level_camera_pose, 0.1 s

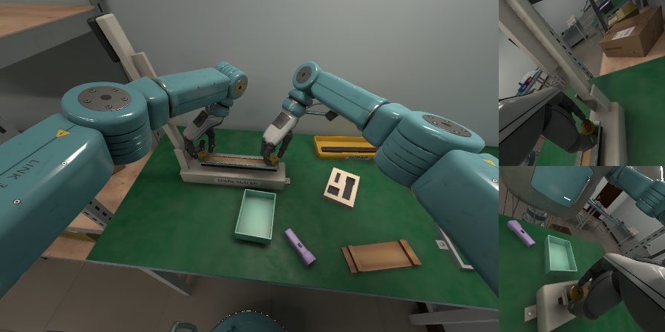R 73 403 389, 0 100 0, -81 -1 -58, 19, tips 14 23 124, 15 71 126, 6 44 74. L -142 403 412, 0 100 0, 81 0 59, 20, tips 15 -22 125, 16 -71 126, 7 -44 74. Base. Camera 513, 0 75 66, 100 0 0
R518601347500600500419499442019t500500500i500500500m500500500 L465601353500600500581500559020t500500500i500500500m500500500 B500500500

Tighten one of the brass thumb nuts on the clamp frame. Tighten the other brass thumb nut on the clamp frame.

R518601347500600501419501442019t500501500i500499500 L464601353500600500581500558019t500501499
